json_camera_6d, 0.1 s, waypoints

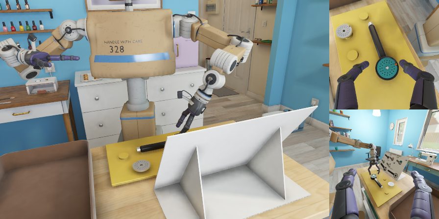R -370 -176 840, 95 15 -26, -30 35 -89, 126, tips 0 -74 146, 0 74 147. L 57 79 907, -51 79 34, 2 -39 92, 72, tips 0 44 146, 0 -44 147. Base. Camera 501, -4 -92 -38
{"right": {"position": [-0.370, -0.176, 0.840], "rotation": [0.039, -0.926, -0.376, -0.297, 0.348, -0.889], "gripper": 0.126, "thumb": [0.000, -0.074, 0.146], "index": [0.000, 0.074, 0.147]}, "left": {"position": [0.057, 0.079, 0.907], "rotation": [-0.860, -0.476, -0.185, 0.017, -0.388, 0.921], "gripper": 0.072, "thumb": [0.000, 0.044, 0.146], "index": [0.000, -0.044, 0.147]}, "base": [0.000, 0.000, 0.000]}

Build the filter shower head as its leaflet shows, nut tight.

{"right": {"position": [-0.371, -0.175, 0.839], "rotation": [0.039, -0.926, -0.375, -0.297, 0.347, -0.889], "gripper": 0.126, "thumb": [0.000, -0.074, 0.146], "index": [0.000, 0.074, 0.147]}, "left": {"position": [0.007, 0.087, 0.853], "rotation": [-0.826, -0.302, -0.477, -0.370, -0.347, 0.862], "gripper": 0.072, "thumb": [0.000, 0.045, 0.146], "index": [0.000, -0.044, 0.147]}, "base": [0.000, 0.000, 0.000]}
